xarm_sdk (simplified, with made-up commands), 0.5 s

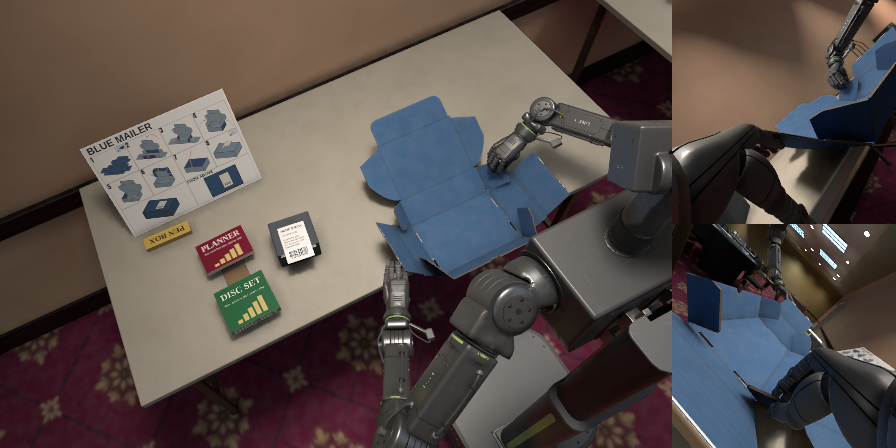R 501 -161 831, -2 25 -97, -13 96 25, 4, tips 12 26 104, 18 43 105, 4 44 105, -11 45 102, -23 44 92. L 328 254 833, 55 -30 -78, -69 37 -63, 81, tips 12 11 103, 17 -86 105, 3 -90 105, -11 -91 102, -23 -85 87. Base. Camera -138 546 2112, 48 -15 -87, -43 -90 -9
right.set_servo_cartesian([501.1, -160.7, 830.5, 165.7, 0.8, -172.8])
right.set_gripper_position(45)
right.move_thumb(12.3, 26.4, 104.5)
right.move_index(17.7, 42.8, 105.4)
right.move_middle(3.5, 43.8, 105.1)
right.move_ring(-10.5, 45.1, 102.5)
right.move_little(-23.2, 44.0, 91.8)
left.set_servo_cartesian([327.8, 254.4, 832.6, -141.0, -0.3, -118.4])
left.set_gripper_position(850)
left.move_thumb(12.5, 11.1, 103.0)
left.move_index(17.3, -85.7, 105.3)
left.move_middle(3.1, -89.8, 105.5)
left.move_ring(-10.7, -90.8, 102.1)
left.move_little(-23.2, -85.3, 87.1)
base.move(0.0, 0.0, 0.0)

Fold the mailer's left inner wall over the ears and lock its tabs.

right.set_servo_cartesian([501.0, -160.7, 830.4, 165.7, 0.8, -172.8])
right.set_gripper_position(0)
right.move_thumb(17.3, 63.4, 85.8)
right.move_index(15.8, 25.1, 95.1)
right.move_middle(4.1, 33.1, 98.9)
right.move_ring(-9.8, 38.6, 99.5)
right.move_little(-23.2, 41.0, 91.8)
left.set_servo_cartesian([327.8, 254.3, 832.6, -141.0, -0.3, -118.4])
left.move_thumb(12.5, 11.2, 103.2)
left.move_index(17.4, -89.3, 103.8)
left.move_middle(3.2, -90.0, 105.4)
left.move_little(-23.9, -87.9, 85.4)
